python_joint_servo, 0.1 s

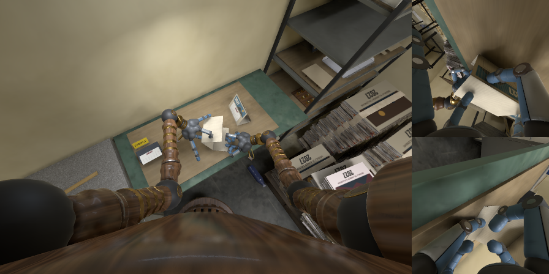R joints 64 18 -76 56 76 -66 -93, 555 -143 21, 10 76 -64, 32 58 75, 11, tips 0 4 175, 34 0 132, 0 34 132, -34 0 132. L joints -60 16 71 76 26 -94 -116, 564 -1 123, -7 -68 -73, 25 70 -67, 51, tips 0 33 166, 146 0 157, 0 -38 168, -147 0 157. Torso joints 737. Camera 95 -1 1100, 44 0 -90, 0 -100 0
right.servo_j([1.126, 0.306, -1.329, 0.984, 1.318, -1.152, -1.623])
right.gripper.move(0.011)
right.move_thumb(0.000, 0.004, 0.175)
right.move_index(0.034, 0.000, 0.132)
right.move_middle(0.000, 0.034, 0.132)
right.move_ring(-0.034, 0.000, 0.132)
left.servo_j([-1.049, 0.278, 1.245, 1.334, 0.456, -1.636, -2.023])
left.gripper.move(0.051)
left.move_thumb(0.000, 0.033, 0.166)
left.move_index(0.146, 0.000, 0.157)
left.move_middle(0.000, -0.038, 0.168)
left.move_ring(-0.147, 0.000, 0.157)
torso.move(0.737)

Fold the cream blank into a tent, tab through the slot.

right.servo_j([1.095, 0.311, -1.321, 0.956, 1.330, -1.135, -1.629])
right.gripper.move(0.044)
right.move_thumb(0.000, -0.029, 0.189)
left.servo_j([-1.090, 0.273, 1.255, 1.340, 0.455, -1.612, -2.070])
left.gripper.move(0.054)
left.move_thumb(0.000, 0.036, 0.168)
left.move_index(0.146, 0.001, 0.157)
left.move_ring(-0.146, 0.000, 0.157)
